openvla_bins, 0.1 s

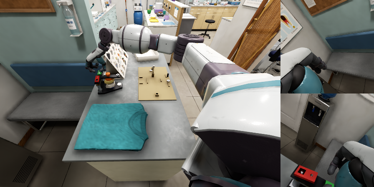R -298 -151 753, 1 74 67, -100 5 -5, 13, tips 24 34 133, 26 81 136, 9 54 93. L -563 -75 220, 0 70 72, 73 49 -48, 119, tips 22 14 152, 30 -130 154, 6 -130 154. Base. Head -47 45. Camera 571, 0 -70 -71

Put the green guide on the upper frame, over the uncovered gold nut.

129 133 125 132 127 128 22 128 128 128 129 126 128 128 128 128 128 128 128 128 128 128 255 128 128 128 128 128 128 128 128 128 128 128 128 128 128
